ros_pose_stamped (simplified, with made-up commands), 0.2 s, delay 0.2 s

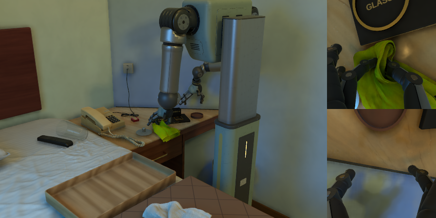R 532 -328 70, 24 -8 -97, 40 92 2, 99, tips 0 -59 145, 23 103 129, 0 57 147, -23 101 131. L 445 22 23, 42 -5 -91, -66 -71 -27, 3, tips 0 9 145, 23 -77 145, 0 -12 147, -23 -78 145. Base. Camera -1055 1197 809, 74 -59 -34, -62 -78 -1
right_pose: {position: {x: 0.5316, y: -0.3283, z: 0.0704}, orientation: {x: 0.203, y: 0.971, z: -0.016, w: 0.129}}
right_gripper: {position: 0.0991}
right_thumb: {thumb_x: 0.0000, thumb_y: -0.0594, thumb_z: 0.1448}
right_index: {index_x: 0.0230, index_y: 0.1026, index_z: 0.1291}
right_middle: {middle_x: 0.0000, middle_y: 0.0574, middle_z: 0.1468}
right_ring: {ring_x: -0.0230, ring_y: 0.1007, ring_z: 0.1310}
left_pose: {position: {x: 0.4445, y: 0.0220, z: 0.0225}, orientation: {x: -0.900, y: 0.378, z: -0.207, w: 0.061}}
left_gripper: {position: 0.0029}
left_thumb: {thumb_x: 0.0000, thumb_y: 0.0087, thumb_z: 0.1452}
left_index: {index_x: 0.0230, index_y: -0.0772, index_z: 0.1452}
left_middle: {middle_x: 0.0000, middle_y: -0.0119, middle_z: 0.1473}
left_ring: {ring_x: -0.0230, ring_y: -0.0778, ring_z: 0.1452}
base: {forward: 0.0000, left: 0.0000, turn_left: 0.000}

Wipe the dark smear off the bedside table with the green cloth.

right_pose: {position: {x: 0.5317, y: -0.3284, z: 0.0702}, orientation: {x: 0.203, y: 0.971, z: -0.016, w: 0.129}}
right_gripper: {position: 0.0998}
right_thumb: {thumb_x: 0.0000, thumb_y: -0.0599, thumb_z: 0.1454}
right_index: {index_x: 0.0230, index_y: 0.1022, index_z: 0.1286}
right_middle: {middle_x: 0.0000, middle_y: 0.0578, middle_z: 0.1467}
right_ring: {ring_x: -0.0230, ring_y: 0.1025, ring_z: 0.1293}
left_pose: {position: {x: 0.4343, y: 0.0086, z: 0.0206}, orientation: {x: -0.901, y: 0.378, z: -0.205, w: 0.061}}
left_gripper: {position: 0.0000}
left_thumb: {thumb_x: 0.0000, thumb_y: -0.0082, thumb_z: 0.1365}
left_index: {index_x: 0.0230, index_y: -0.0781, index_z: 0.1451}
left_middle: {middle_x: 0.0000, middle_y: 0.0153, middle_z: 0.1332}
base: {forward: 0.0001, left: -0.0001, turn_left: 0.000}
